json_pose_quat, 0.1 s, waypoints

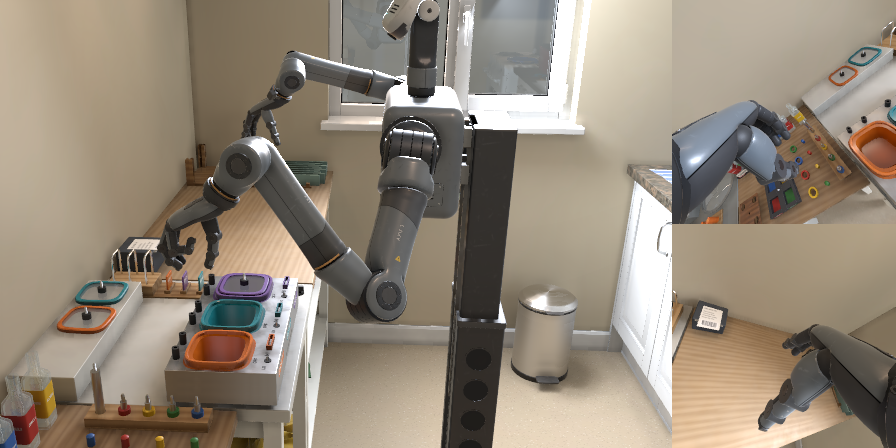R 500 -445 1238, 1 0 -100, 88 -48 1, 96, tips 17 -13 122, 29 106 123, 6 107 125, -18 107 121. L 454 437 1240, 0 -1 -100, -100 -1 0, 36, tips 17 -20 124, 26 -73 124, 6 -73 124, -13 -40 67. Base. Camera 96 1574 1767, 8 -93 -36, -100 -9 1
{"right": {"position": [0.500, -0.445, 1.238], "rotation": [0.001, 0.861, 0.508, 0.003], "gripper": 0.096, "thumb": [0.017, -0.013, 0.122], "index": [0.029, 0.106, 0.123], "middle": [0.006, 0.107, 0.125], "ring": [-0.018, 0.107, 0.121]}, "left": {"position": [0.454, 0.437, 1.240], "rotation": [0.002, 0.709, -0.705, 0.002], "gripper": 0.036, "thumb": [0.017, -0.020, 0.124], "index": [0.026, -0.073, 0.124], "middle": [0.006, -0.073, 0.124], "ring": [-0.013, -0.040, 0.067]}, "base": [0.000, 0.000, 0.000]}

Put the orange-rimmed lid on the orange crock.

{"right": {"position": [0.501, -0.444, 1.239], "rotation": [0.003, 0.861, 0.509, 0.002]}, "left": {"position": [0.453, 0.438, 1.239], "gripper": 0.037, "thumb": [0.016, -0.021, 0.124], "middle": [0.006, -0.074, 0.124]}, "base": [0.000, 0.000, 0.365]}
